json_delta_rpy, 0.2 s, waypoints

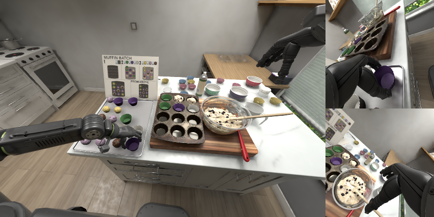R 477 -277 1292, 0 0 -100, 100 0 0, 81, tips 13 -10 103, 18 89 104, 3 90 105, -11 90 102, -24 88 86. L 374 182 952, -7 -6 -100, -63 78 -1, 62, tips 12 -2 104, 20 -77 105, 5 -75 105, -9 -34 55, -18 -33 50. Base. Camera 134 9 1439, 71 8 -70, 11 -99 0

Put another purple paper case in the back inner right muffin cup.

{"left": {"position": {"x": 0.1, "y": -0.5, "z": 20.2}, "rotation": {"roll": 0.0, "pitch": 0.1, "yaw": 0.7}, "grip": 0.56, "thumb": {"thumb_x": 1.0, "thumb_y": -10.5, "thumb_z": 0.0}, "index": {"index_x": 0.0, "index_y": 4.0, "index_z": 0.0}, "middle": {"middle_x": 0.1, "middle_y": 1.1, "middle_z": -0.1}, "ring": {"ring_x": 0.0, "ring_y": 0.0, "ring_z": -1.0}, "little": {"little_x": 0.2, "little_y": 0.0, "little_z": -1.0}}, "base": {"forward": 0.1, "left": -0.1, "turn_left": 0.0}}
